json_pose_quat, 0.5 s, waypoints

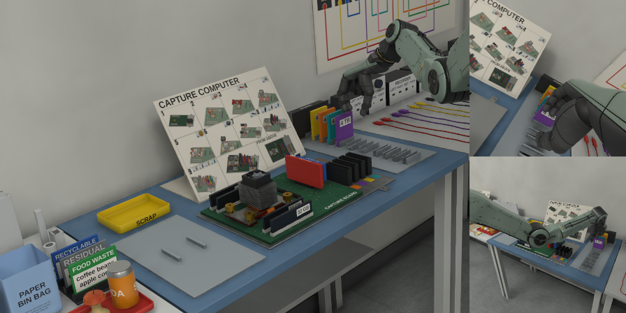R 758 -330 941, 7 13 -99, 100 -6 6, 44, tips 19 25 148, 30 87 150, 9 88 150, -13 48 79. Base. Camera -389 1007 1493, 74 -56 -36, -63 -76 -11
{"arm": {"position": [0.758, -0.330, 0.941], "rotation": [0.025, -0.724, -0.686, -0.070], "gripper": 0.044, "thumb": [0.019, 0.025, 0.148], "index": [0.030, 0.087, 0.150], "middle": [0.009, 0.088, 0.150], "ring": [-0.013, 0.048, 0.079]}, "base": [0.000, 0.000, 0.000]}

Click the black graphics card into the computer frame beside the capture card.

{"arm": {"position": [0.760, -0.339, 0.941], "rotation": [0.027, -0.705, -0.706, -0.068]}}
